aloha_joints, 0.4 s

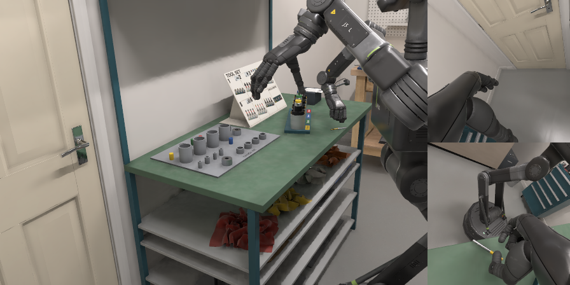R joints 15 109 -72 82 -34 76 19, 93 -597 35, 0 0 -100, -35 94 1, 8, tips 18 31 106, 18 63 108, 7 43 74, -10 40 66, -22 39 60. L joints 124 60 -79 111 86 -105 61, 405 291 423, 0 0 -100, -97 -25 0, 96, tips 15 12 123, 21 -106 124, 4 -106 125, -13 -107 122, -28 -104 102. Torso joints 338. Base. Camera 437 1245 668, 13 -92 -37, -99 -12 -5
[2.162, 1.056, -1.374, 1.936, 1.499, -1.835, 1.059, 1.00, 0.015, 0.012, 0.123, 0.021, -0.106, 0.124, 0.004, -0.106, 0.125, -0.013, -0.107, 0.122, -0.028, -0.104, 0.102, 0.267, 1.908, -1.265, 1.437, -0.586, 1.332, 0.331, 0.08, 0.018, 0.031, 0.106, 0.018, 0.063, 0.108, 0.007, 0.043, 0.074, -0.010, 0.040, 0.066, -0.022, 0.039, 0.060, 0.338, 0.000, 0.000, 0.000]

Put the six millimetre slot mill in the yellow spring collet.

[2.162, 1.057, -1.374, 1.936, 1.499, -1.834, 1.058, 1.00, 0.015, 0.012, 0.123, 0.021, -0.106, 0.124, 0.004, -0.106, 0.125, -0.013, -0.107, 0.122, -0.028, -0.104, 0.102, 0.268, 1.882, -1.304, 1.419, -0.550, 1.290, 0.327, 0.08, 0.018, 0.031, 0.106, 0.018, 0.063, 0.108, 0.007, 0.043, 0.074, -0.010, 0.040, 0.066, -0.021, 0.039, 0.060, 0.338, 0.000, 0.000, 0.000]
